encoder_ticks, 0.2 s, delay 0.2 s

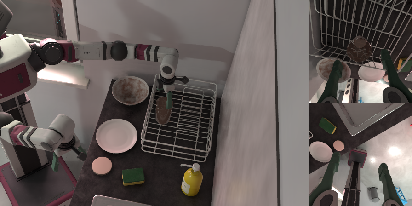R joints 95 -3 28 -160 115 -150, 526 57 341, 0 0 -100, 0 -100 0, 100. L joints 29 74 39 -120 98 -145, 382 603 202, 0 0 -100, 96 -26 0, 100. Torso joints 829. Camera 1255 -162 1594, -49 39 -78, 57 82 6
3129,2013,2363,226,3356,340,100,2381,2893,2497,688,3163,397,100,829

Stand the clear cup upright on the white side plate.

3129,2013,2362,226,3356,340,100,2360,2859,2464,679,3107,376,100,829
